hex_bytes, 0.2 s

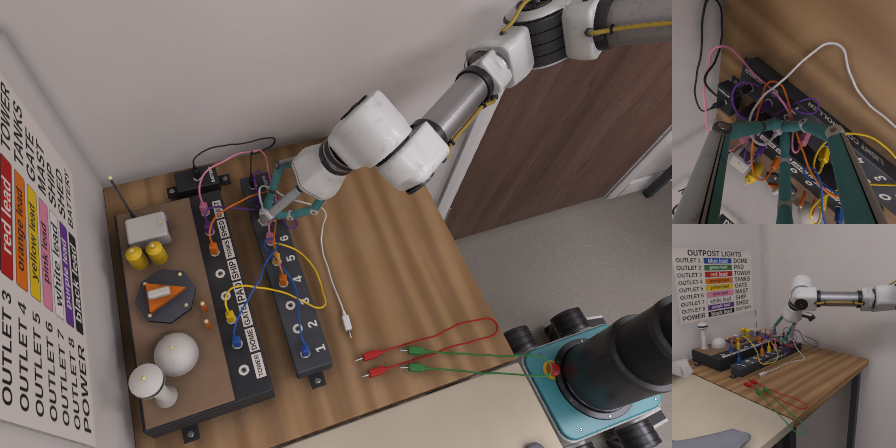R -83 734 451, -53 85 4, 32 25 -91, 3, tips 0 -11 198, 1 1 197, -9 7 199. Base. Camera 802, 4 86 51, 100 -5 0

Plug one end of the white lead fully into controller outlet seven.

82781482F800800800FFF800800800800800800800800800800800800
